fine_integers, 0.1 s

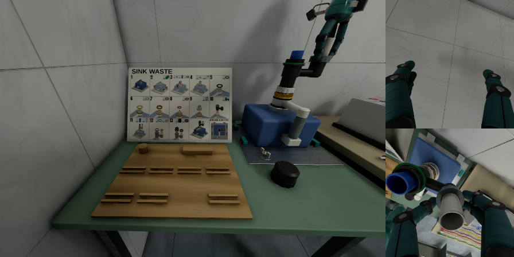R 421 -631 292, -1 0 -100, 8 -100 0, 45, tips 0 -32 145, 12 31 147, -12 30 147. L 356 34 902, 91 40 -9, 0 -23 -97, 126, tips 0 75 145, 12 -74 147, -12 -74 147. Base. Head -27 29. Camera 186 -41 283, 78 -40 -48, -46 -89 0
42076,-63128,29189,31371,1273,-84,4464,0,-3153,14535,1152,3079,14703,-1151,2962,14710,35599,3441,90183,-15749,8130,-10179,12610,0,7514,14544,1152,-7409,14653,-1152,-7409,14653,0,0,0,-4742,4983

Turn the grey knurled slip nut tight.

42179,-63183,29089,30704,-6206,148,2971,0,-1770,14239,1151,1933,14471,-1151,1908,14467,35695,3410,90141,-15752,8135,-10169,12610,0,7515,14544,1151,-7409,14653,-1152,-7409,14653,-20,-12,0,-4737,4981
